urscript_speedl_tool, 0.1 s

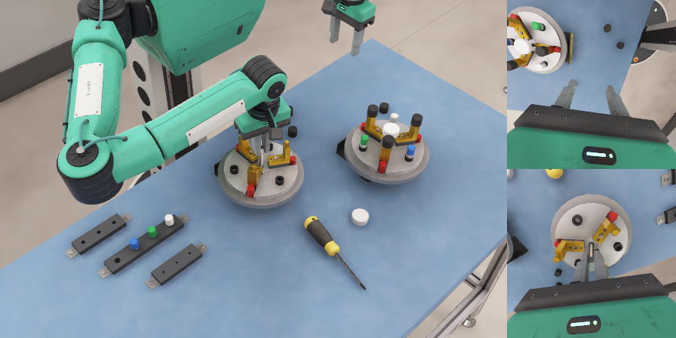R 13 977 931, -2 100 5, -90 1 -43, 11. L 209 869 1163, -1 100 -1, -66 0 75, 56. Base. Camera 1116, 0 75 66, 100 0 0

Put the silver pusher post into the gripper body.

speedl(in_tool([0.005, 0.001, -0.034, 0.00, 0.00, 0.00]), a=5) # right
rq_move(255) # right
speedl(in_tool([0.000, 0.000, 0.000, 0.00, 0.00, 0.00]), a=5) # left
rq_move(124) # left
set_base([0.000, 0.000, 0.00])
